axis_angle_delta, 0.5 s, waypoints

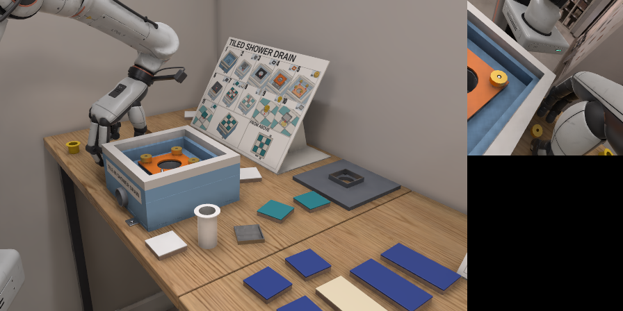R 502 -233 40, 0 -1 -100, -63 77 0, 40, tips 21 36 176, 34 97 178, 9 97 178, -14 57 93, -30 55 84. Base. Camera -486 -464 492, 91 -4 -41, -3 -100 1

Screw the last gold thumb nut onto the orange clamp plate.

position: 0.0 0.0 -1.8; rotation: 0.02 -0.61 -0.79 0.6; gripper: 4.0; thumb: 0.0 0.1 0.0; index: 0.0 0.0 0.0; middle: 0.0 0.0 0.0; ring: 0.0 0.0 0.0; little: 0.1 0.0 0.0
